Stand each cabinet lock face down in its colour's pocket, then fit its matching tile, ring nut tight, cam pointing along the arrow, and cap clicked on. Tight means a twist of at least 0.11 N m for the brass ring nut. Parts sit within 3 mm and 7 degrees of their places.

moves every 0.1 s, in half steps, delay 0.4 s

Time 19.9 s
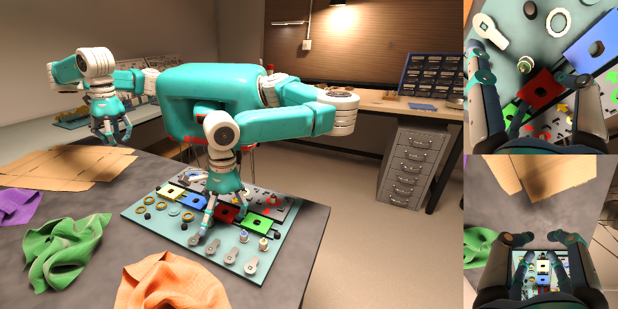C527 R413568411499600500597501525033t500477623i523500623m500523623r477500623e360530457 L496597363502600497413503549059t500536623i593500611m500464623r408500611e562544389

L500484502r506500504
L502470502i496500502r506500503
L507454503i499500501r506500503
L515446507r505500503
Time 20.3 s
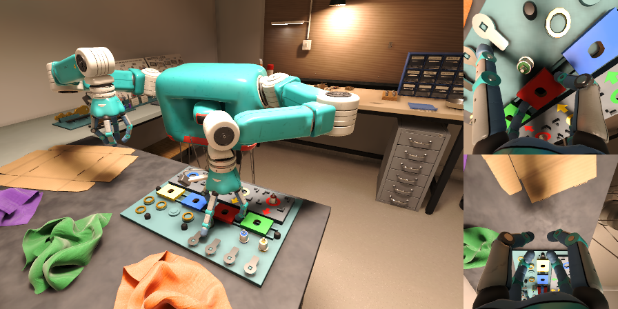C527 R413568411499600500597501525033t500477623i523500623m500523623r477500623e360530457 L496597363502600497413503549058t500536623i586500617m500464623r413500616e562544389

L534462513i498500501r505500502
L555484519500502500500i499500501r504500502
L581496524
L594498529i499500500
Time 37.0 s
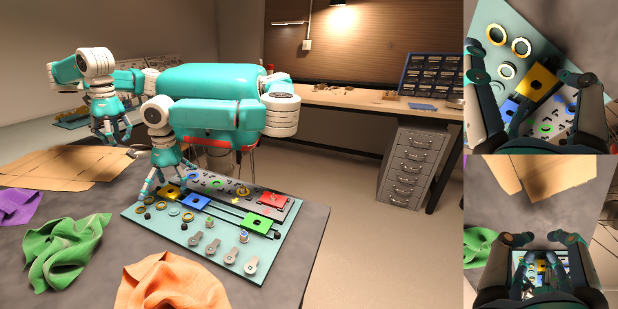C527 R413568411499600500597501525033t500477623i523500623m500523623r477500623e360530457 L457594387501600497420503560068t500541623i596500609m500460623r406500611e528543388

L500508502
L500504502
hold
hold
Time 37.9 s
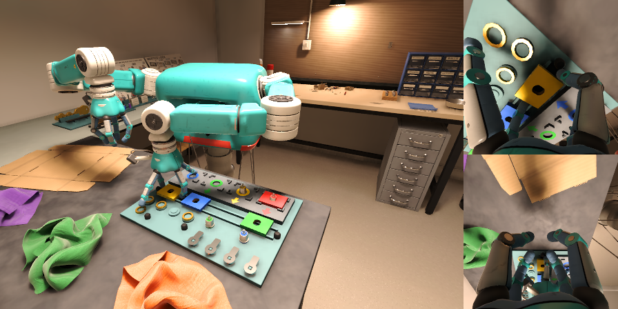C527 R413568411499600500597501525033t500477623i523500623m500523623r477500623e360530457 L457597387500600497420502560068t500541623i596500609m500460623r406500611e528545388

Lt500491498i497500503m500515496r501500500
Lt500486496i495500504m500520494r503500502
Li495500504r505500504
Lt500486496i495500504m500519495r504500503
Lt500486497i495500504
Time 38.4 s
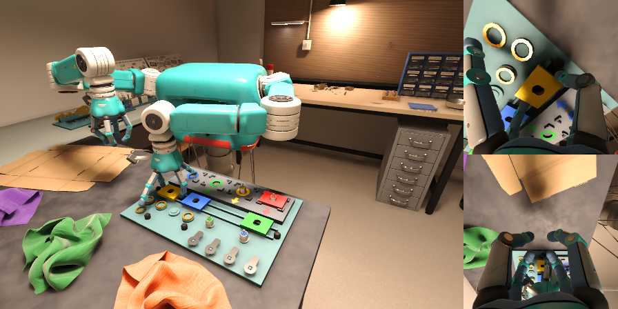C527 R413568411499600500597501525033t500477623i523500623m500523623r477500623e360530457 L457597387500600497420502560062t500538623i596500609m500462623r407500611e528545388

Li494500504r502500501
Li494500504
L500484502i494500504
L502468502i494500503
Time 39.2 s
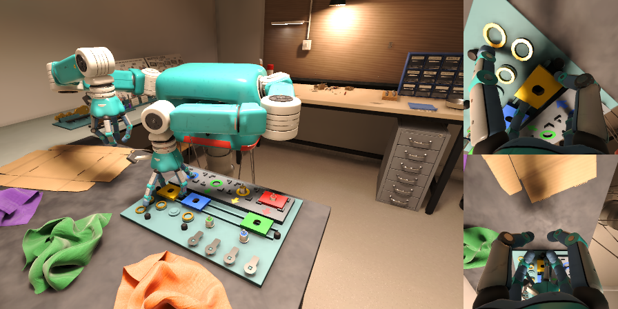C527 R413568411499600500597501525033t500477623i523500623m500523623r477500623e360530457 L457596387500600497420502560059t500536623i585500617m500464623r418500619e528545388

L574496496
L590496497498500500500
L598496497
L598496497
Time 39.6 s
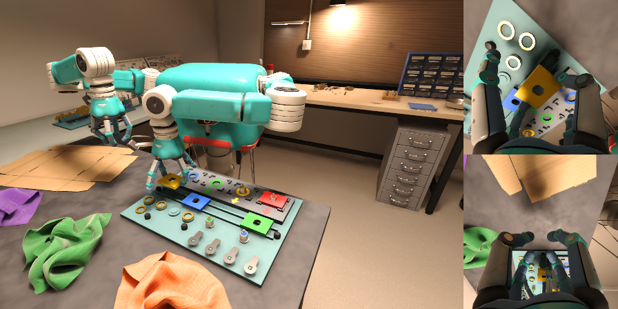C527 R413568411499600500597501525033t500477623i523500623m500523623r477500623e360530457 L460587387500600497420502560059t500536623i579500620m500464623r418500620e532540387

L597496494
L595496496
L584498498
L570500497
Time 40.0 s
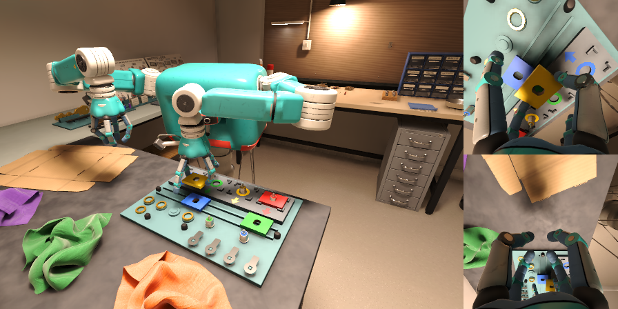C527 R413568411499600500597501525033t500477623i523500623m500523623r477500623e360530457 L479587386500600496420502560059t500536623i576500622m500464623r418500619e550539387

L551504498
L535506499
L518510500
L508512500
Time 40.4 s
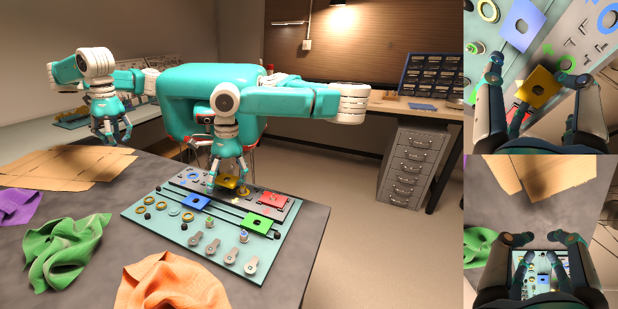C527 R413568411499600500597501525033t500477623i523500623m500523623r477500623e360530457 L499587386500600497420502560059t500536623i576500622m500464623r418500619e570538393

L504510501
L502506500
hold
hold
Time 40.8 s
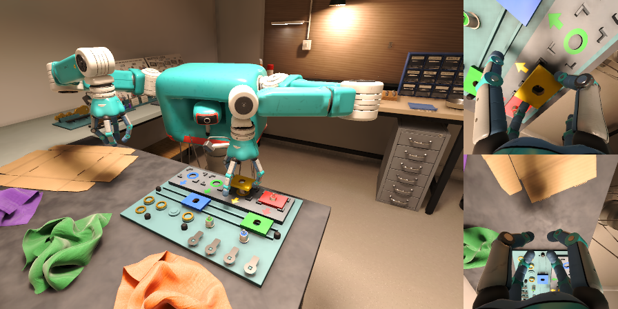C527 R413568411499600500597501525033t500477623i523500623m500523623r477500623e360530457 L508589385501600497420502560059t500536623i576500622m500464623r418500619e578538396

hold
hold
hold
L501500506499498504500
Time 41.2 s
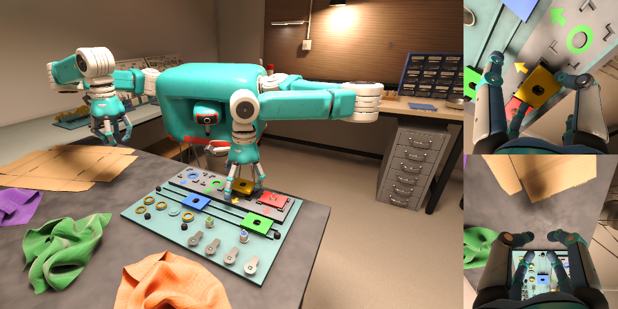C527 R413568411499600500597501525033t500477623i523500623m500523623r477500623e360530457 L508591385501600497420502560059t500536623i576500622m500464623r417500619e579539396

L500504510499496504500
L503504507
L502502502500500502500
L502502500
L502502502
L500500502e498494500
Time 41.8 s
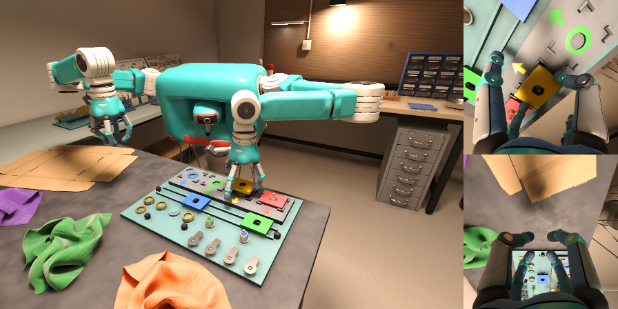C527 R413568411499600500597501525033t500477623i523500623m500523623r477500623e360530457 L508592386499600497419501558059t500536623i576500622m500464623r417500619e580540397

hold
hold
hold
hold
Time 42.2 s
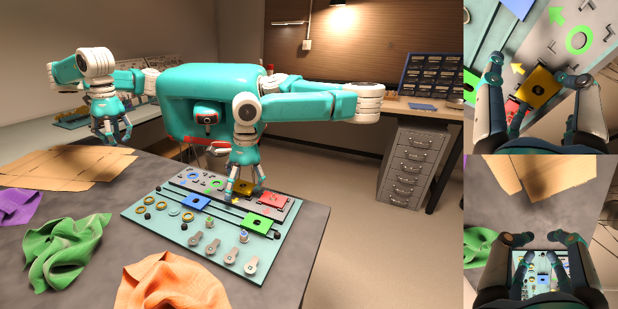C527 R413568411499600500597501525033t500477623i523500623m500523623r477500623e360530457 L508593386498600497419501559059t500536623i576500622m500464623r417500619e580540397

L502502502
L502508502502500498500
L502510502
L502508500500500500500
L502506502
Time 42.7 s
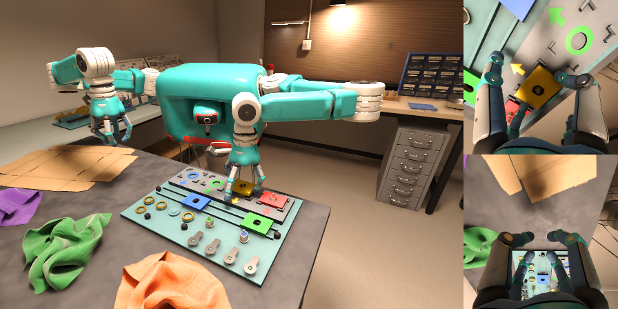C527 R413568411499600500597501525033t500477623i523500623m500523623r477500623e360530457 L508593386498600497419501559059t500536623i576500622m500464623r417500619e580539397

L500502502
L500500502
Lt500490497i501500499m500514497r499500499
Lt500496499i501500500m500505499
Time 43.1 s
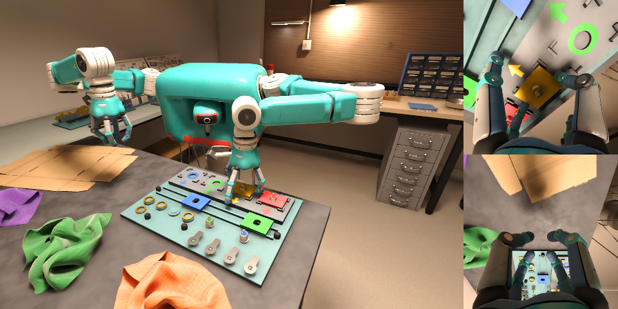C527 R413568411499600500597501525033t500477623i523500623m500523623r477500623e360530457 L508596386499600497419501559059t500536623i576500622m500464623r417500619e580540397

Lt500501500i500500501m500499500r499500500
L502496500t500502500i499500500m500498500
Lt500503500m500497500
Lt500503500i498500500m500497500
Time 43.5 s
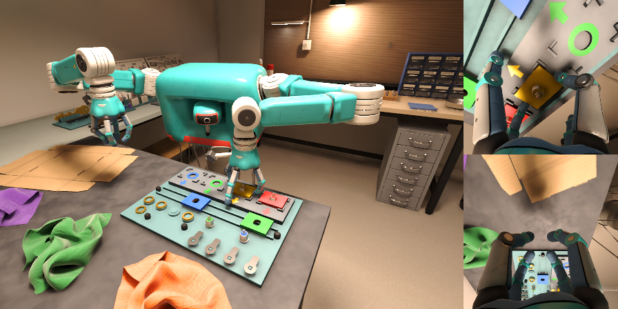C527 R413568411499600500597501525033t500477623i523500623m500523623r477500623e360530457 L508596386499600497419501559059t500536623i576500622m500464623r418500619e580541397

L500498502r500500501
Li503500498
Lt500501500i513500493r495500497
Li511500494m500499500
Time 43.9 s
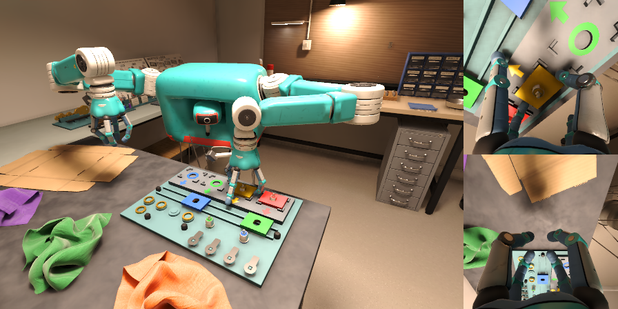C527 R413568411499600500597501525033t500477623i523500623m500523623r477500623e360530457 L508596386499600497419501559064t500539623i574500624m500461623r417500619e580541397

hold
L500494502t500496500i518500487m500503501r489500491
L500482502t500488500m500512501
L502468502t500488500
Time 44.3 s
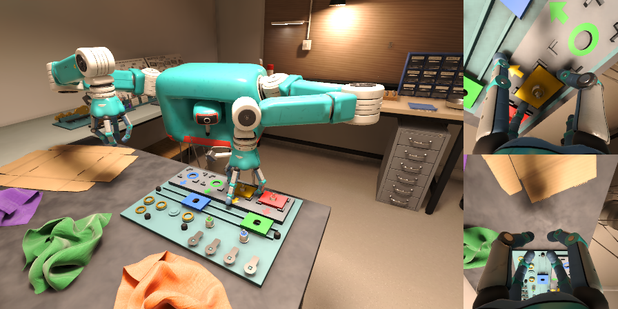C527 R413568411499600500597501525033t500477623i523500623m500523623r477500623e360530457 L508596386499600497419501559068t500541623i576500623m500460623r416500618e580541397

L501458496t500488500m500512500r494500495
L500458488t500488500m500513500
L498472469500498500500t500488500m500513500
L496488448500496500500t500497499m500506498
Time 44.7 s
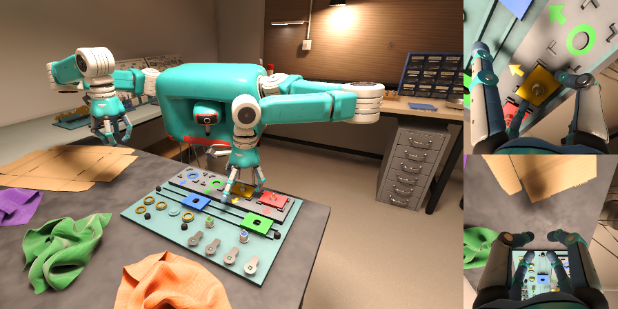C527 R413568411499600500597501525033t500477623i523500623m500523623r477500623e360530457 L508594386499600497419501559056t500535623i593500611m500465624r409500613e580540397

L494496426500494498500t500498500m500504499
L493496409500494498500t500497499m500505498
L493496401500494500500t500491497i498500501m500511496r502500501
L492498403498494500500t500499500i500500499m500500501r500500499
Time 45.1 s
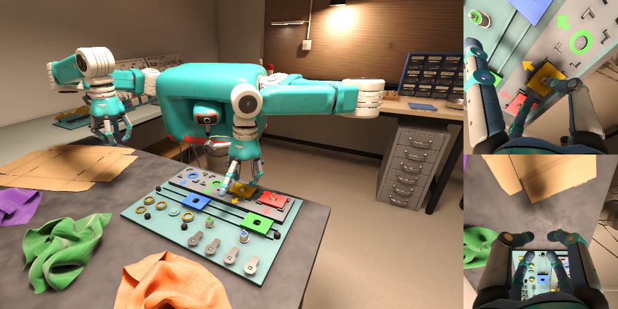C527 R413568411499600500597501525033t500477623i523500623m500523623r477500623e360530457 L508587381499600497418500558028t500520623i596500609m500479624r404500609e579537397

L494500415498494498500t500497499i499500500m500505498r501500500
L496502428t500502502i502500498m500496502r498500498
L496506446498496500500t500498500i501500500m500503499r499500500
L499510465t500495498i499500501m500508497r501500501
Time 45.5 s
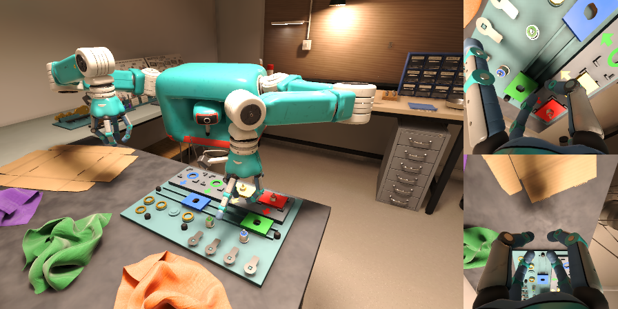C527 R413568411499600500597501525033t500477623i523500623m500523623r477500623e360530457 L507587361500600498416501554016t500516621i595500610m500486621r405500610e573539393

L500508482t500501501i501500500m500498502r499500500
L500504492
Lt500504502i501500499m500493503
L500498502
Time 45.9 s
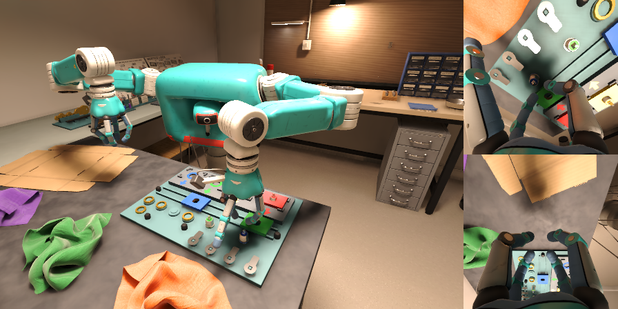C527 R413568411499600500597501525033t500477623i523500623m500523623r477500623e360530457 L506588346501600498414502551016t500516622i596500608m500486621r404500608e564541390

hold
hold
hold
L504500501500498500500
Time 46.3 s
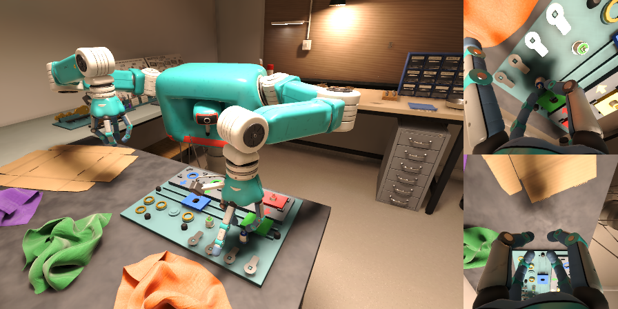C527 R413568411499600500597501525033t500477623i523500623m500523623r477500623e360530457 L506589344501600497414502551020t500517623i596500609m500483623r403500608e562542389

L508506500
L506510499
L502514500
L500518502
L502520502
L502516502
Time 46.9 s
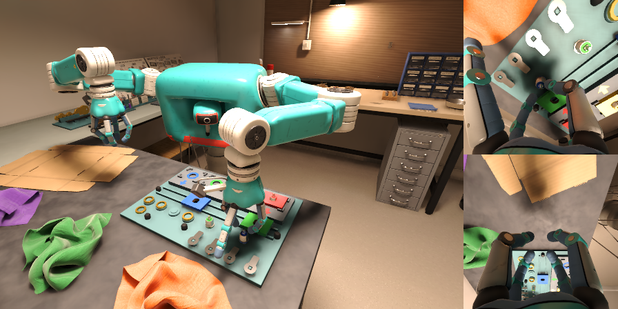C527 R413568411499600500597501525033t500477623i523500623m500523623r477500623e360530457 L507590344501600497413502550021t500517623i596500608m500483623r403500608e563542390

L500510502
L500504502
hold
hold
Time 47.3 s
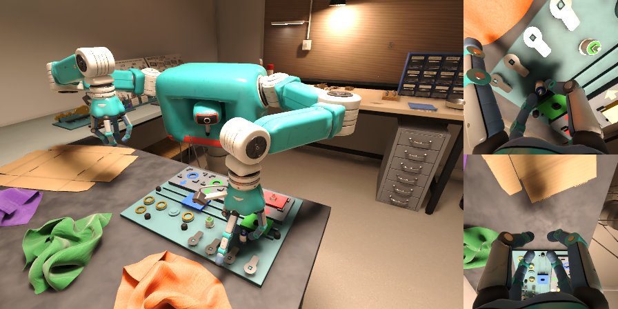C527 R413568411499600500597501525033t500477623i523500623m500523623r477500623e360530457 L507595344501600497414502550021t500517623i596500608m500483623r403500608e563544390

Lt500495500m500505500
Lm500506500
Lt500495500
Lt500495500m500506500
Lt500496498m500506497r501500501
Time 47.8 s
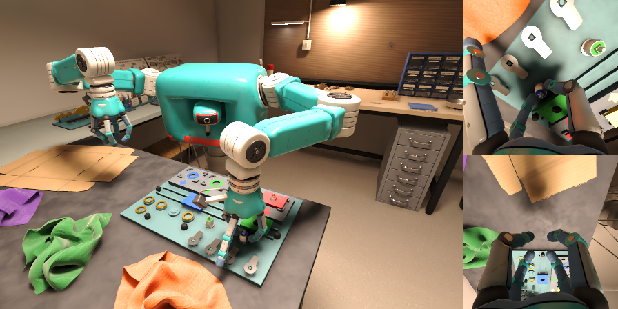C527 R413568411499600500597501525033t500477623i523500623m500523623r477500623e360530457 L507596344501600497414502550021t500517623i596500608m500483623r403500608e563545390

Lt500491495i497500503m500514492r504500503
Lt500487491i495500504m500520486r505500504
Lt500486491i495500504m500520487r505500504
Lt500486492i495500504m500520488r505500504
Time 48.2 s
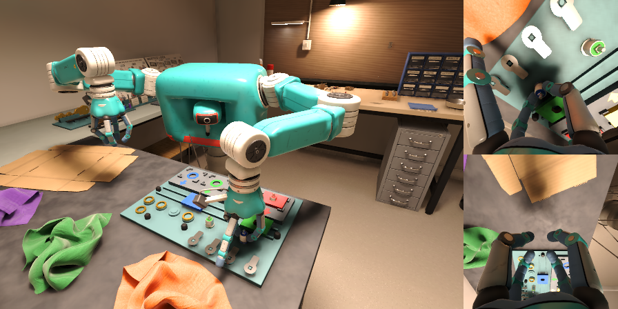C527 R413568411499600500597501525033t500477623i523500623m500523623r477500623e360530457 L507596344501600497414502550013t500513624i596500608m500486625r403500608e563545390

Li495500504m500519489r505500504
Li495500504r505500504
Li494500504r506500504
Li494500504r506500504
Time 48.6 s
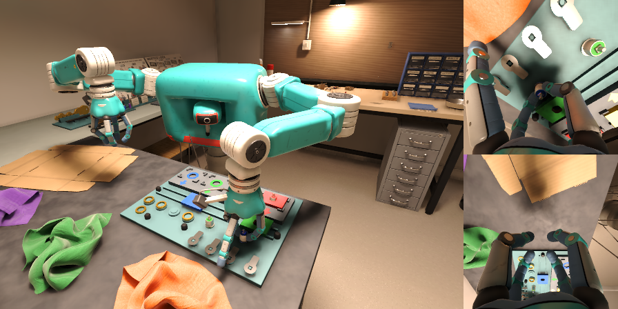C527 R413568411499600500597501525033t500477623i523500623m500523623r477500623e360530457 L507596344501600497414502550010t500512623i591500612m500488623r408500612e563545390

L500494500i494500504r506500504
L500484500i494500503r505500503
L499470504
L498454508
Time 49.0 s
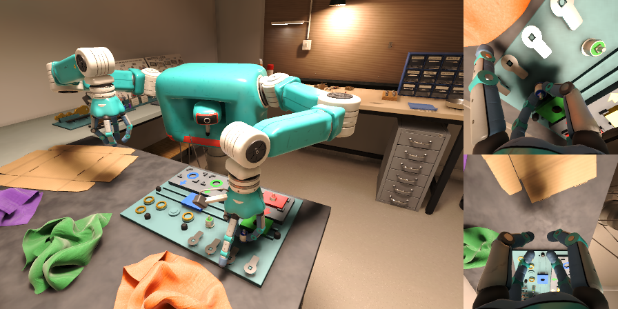C527 R413568411499600500597501525033t500477623i523500623m500523623r477500623e360530457 L507596344501600497414502550010t500512623i586500617m500488623r414500617e563545390

L495446515i497500502r502500501
L484462529i496500502
L474486548
L465498566i499500500e498490500
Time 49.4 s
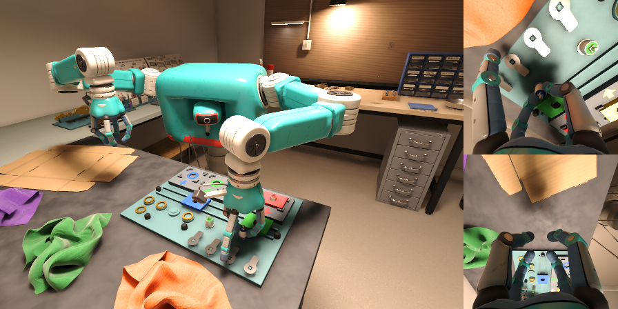C527 R413568411499600500597501525033t500477623i523500623m500523623r477500623e360530457 L507592344501600497414502550010t500512623i579500620m500488623r420500620e563544390

L456500581502500498500i499500500r501500500e494496499
L452498588e485502495
Re500498500 L452500588e481504494
L453498587r503500501e476496495
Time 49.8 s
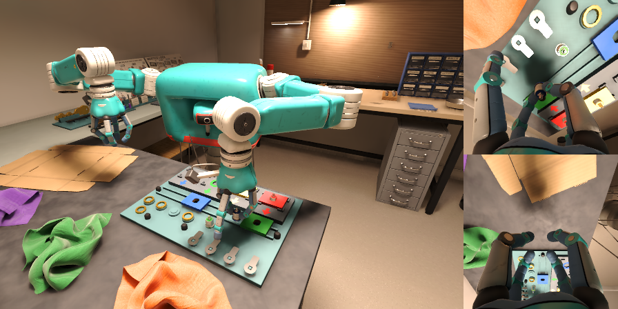C527 R413568411499600500597501525033t500477623i523500623m500523623r477500623e360530457 L502587352501600497413502550010t500512623i576500622m500488623r421500621e563540390

L452496588e467496493
L452500588
L453500587
L453496587
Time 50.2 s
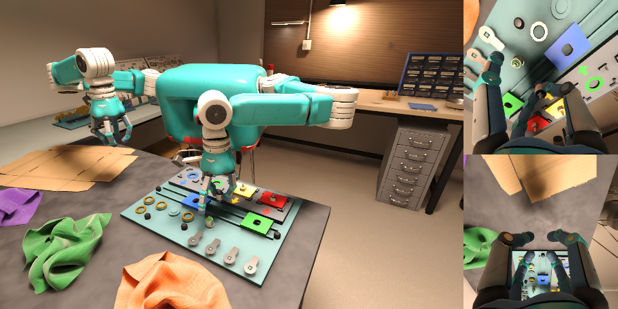C527 R413568410499600500597501525033t500477623i523500623m500523623r477500623e360530457 L491587370502600498414502550010t500512623i575500622m500488623r422500621e560540389

L455498587
L458506577500500498500
L465514563
L477522546
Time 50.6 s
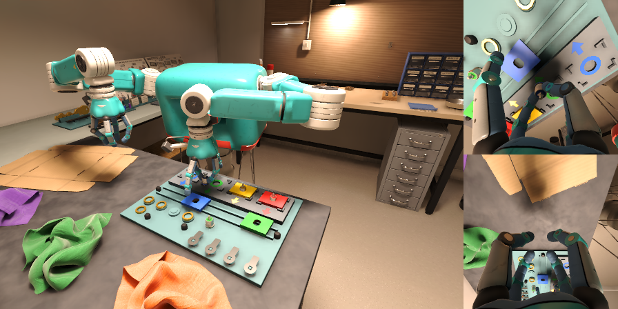C527 R413568410499600500597501525033t500477623i523500623m500523623r477500623e360529457 L480588389501600498413502550010t500512623i575500622m500488623r424500622e552540388

L486524532
L490520518
L494510509
L499502504
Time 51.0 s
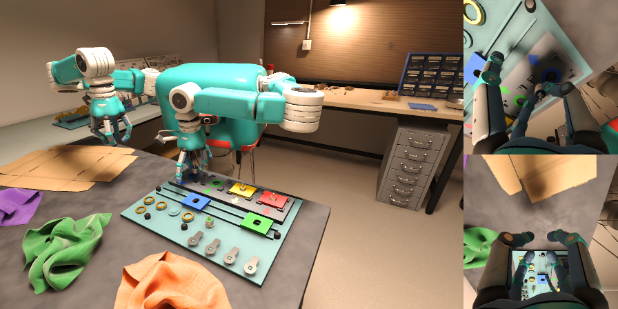C527 R413568411499600500597501525033t500477623i523500623m500523623r477500623e360529457 L471590404502600498414503550010t500512623i575500622m500488623r425500622e540540387

hold
hold
hold
hold
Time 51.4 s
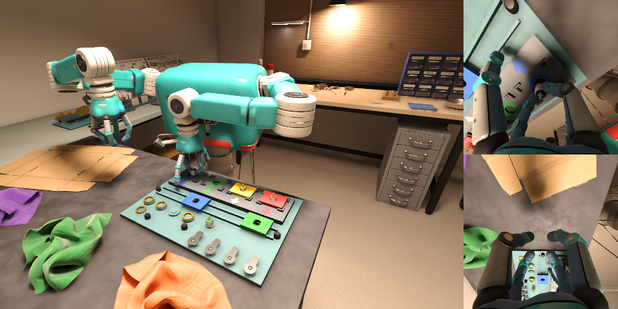C527 R413568411499600500597501525033t500477623i523500623m500523623r477500623e360529457 L469594407502600498414503550010t500512623i575500622m500488623r425500622e536543387

L496498499500500502500
L492498498499500504500
L494502499
L498504502
L500502502
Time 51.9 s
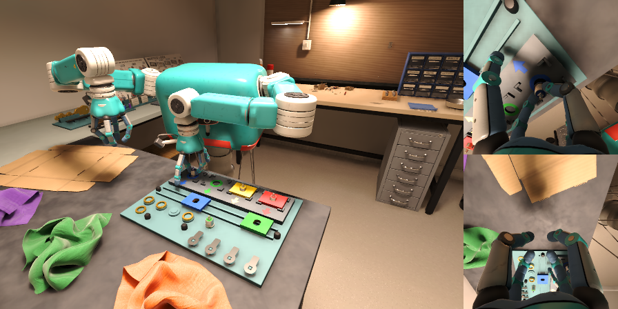C527 R413568411499600500597501525033t500477623i523500623m500523623r477500623e360529457 L469594408502600498414502550010t500512623i575500622m500488623r425500622e537543387

hold
hold
L502498502
hold
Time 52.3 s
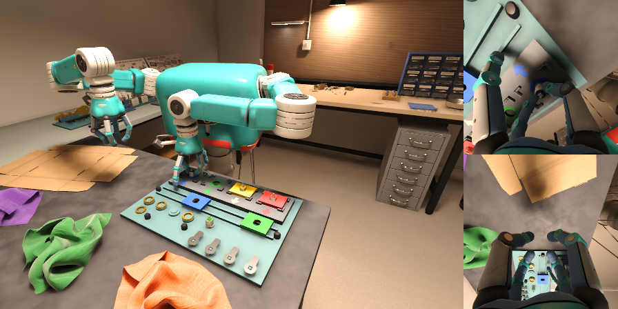C527 R413568411499600500597501525033t500477623i523500623m500523623r477500623e360529457 L468595407500600498414501550010t500512623i575500622m500488623r425500622e536544387

hold
hold
Lt500493496m500510495
L500496502t500499500m500501500
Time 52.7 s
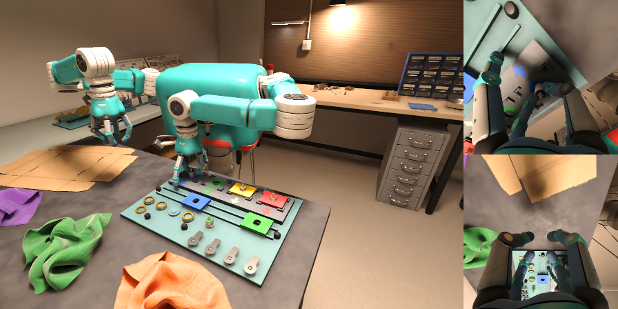C527 R413568411499600500597501525033t500477623i523500623m500523623r477500623e360529457 L468596407500600498414501550010t500512623i575500622m500488623r425500622e536544387

Lt500502500m500499500
Lt500503500m500497500
Lt500504499m500497499
Lm500497500
Lt500502500i501500499m500497500r499500499
L502496500t500501500i510500495r490500495
Lt500501501i514500492r486500492
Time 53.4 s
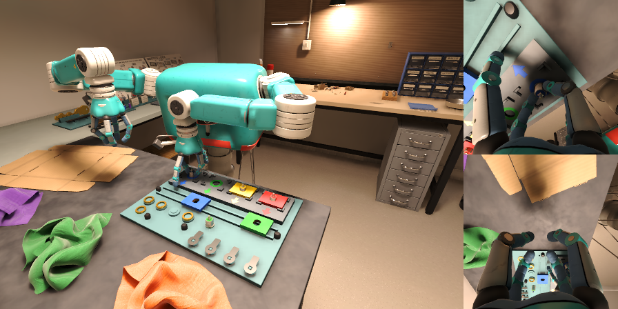C527 R413568411499600500597501525033t500477623i523500623m500523623r477500623e360529457 L468595407500600498414501550016t500514623i575500622m500485623r425500622e536544387

Li513500493r487500493
L500496502t500505501i511500493m500496500r489500493
L500482502t500513500i508500494m500488500r491500494
L502468502t500520500i506500495m500480500r494500495
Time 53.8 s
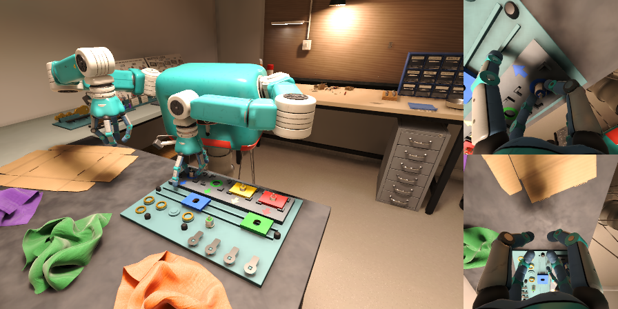C527 R413568411499600500597501525033t500477623i523500623m500523623r477500623e360529457 L468595407500600498414501550021t500517623i579500620m500482623r420500620e536544387

L503460496t500519500m500480500
L504462489498502500500i502500498
L507476467r498500498
L511490443
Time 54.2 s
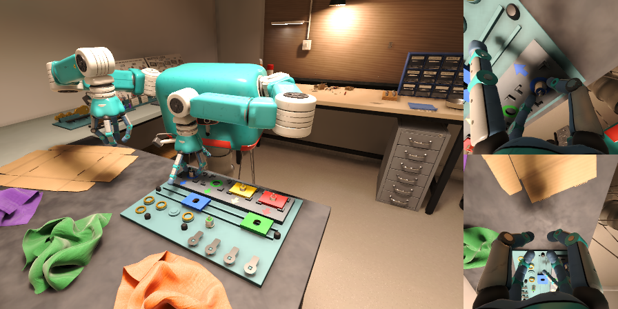C527 R413568411499600500597501525033t500477623i523500623m500523623r477500623e360529457 L468593407500600498414501550035t500525624i593500611m500477623r406500611e536543387

L516496420i502500498
L518496406i502500498r498500498
L518500410i502500498
L515508423r497500497
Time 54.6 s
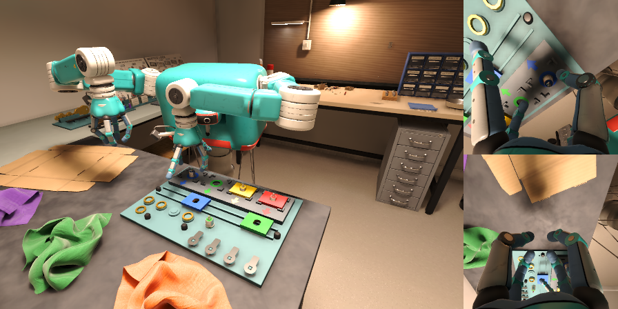C527 R413568411499600500597501525033t500477623i523500623m500523623r477500623e360529457 L469587402500600497414502551067t500541624i592500612m500460623r405500610e538539387

L511516443
L507522463
L504518480i504500497
L502510492
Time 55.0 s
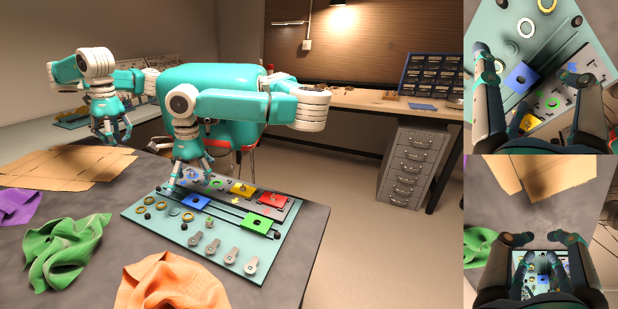C527 R413568411499600500597501525033t500477623i523500623m500523623r477500623e360529457 L473587382500600497414502551068t500541624i590500614m500459623r406500610e544540387

L500504498
Li503500497
Li503500497
Li503500497
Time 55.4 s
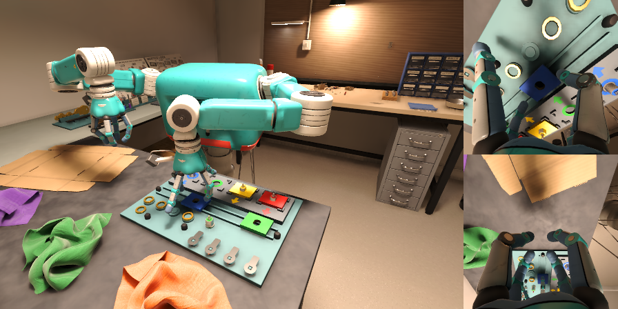C527 R413568411499600500597501525033t500477623i523500623m500523623r477500623e360529457 L475592375501600497414502551068t500541624i591500613m500459623r406500610e545543387

Li502500498
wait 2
L504498503i502500498
L506502501i502500498
L506506501i502500498
L504510501
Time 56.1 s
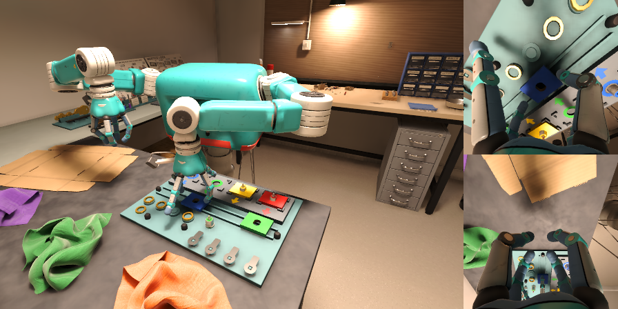C527 R413568411499600500597501525033t500477623i523500623m500523623r477500623e360529457 L475592374501600497414502551068t500541624i592500612m500459623r406500610e545543387

L502512500
L500514502i504500497
L500510502
L500506502
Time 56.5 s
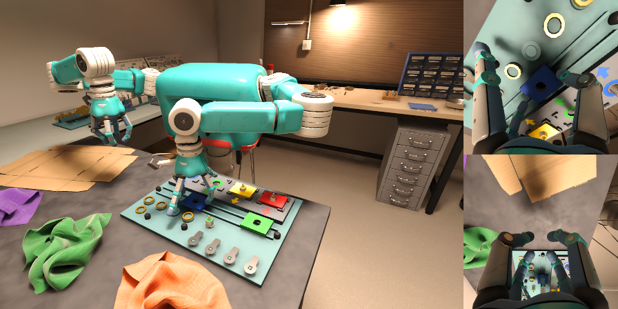C527 R413568411499600500597501525033t500477623i523500623m500523623r477500623e360529457 L476594374501600497414502551068t500541624i590500614m500459623r406500610e546543387

Li503500497
Li503500497
Lt500495500m500504500r498500498
Lt500494500m500505500
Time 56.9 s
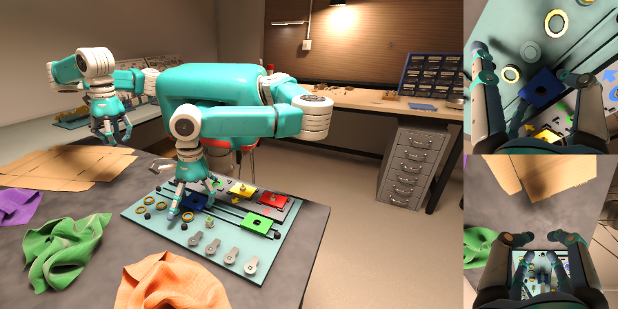C527 R413568411499600500597501525033t500477623i523500623m500523623r477500623e360529457 L476597374501600497414502551068t500541624i592500612m500459623r406500610e546545387

L502498500m500505500
Lm500505500
Lt500495498m500507498r498500498
Lt500489497i501500499m500514496r501500501
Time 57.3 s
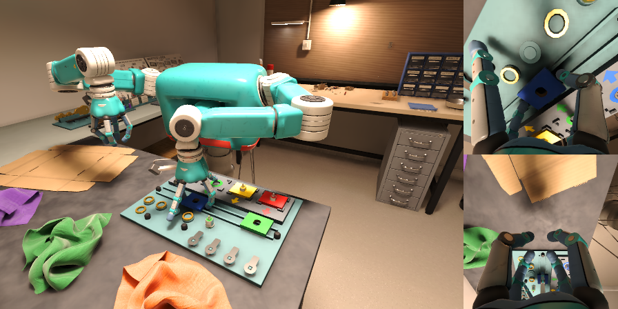C527 R413568411499600500597501525033t500477623i523500623m500523623r477500623e360529457 L476597374501600497414502551065t500539624i593500612m500460623r406500610e546545387

Lt500485495i498500502m500520494r504500503
Li496500503r506500504
Li495500504r506500504
Li495500503m500520495r506500504
Li495500503r506500504
